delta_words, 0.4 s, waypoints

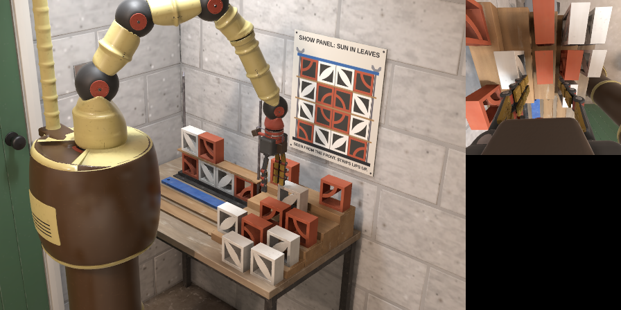R 145 1025 2021, -1 100 1, -67 0 -75, 69. Base. Camera 1255, 0 41 91, 100 -1 0

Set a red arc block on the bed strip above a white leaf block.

R right 10 down 24 near 14 tipaway 0 B501500500
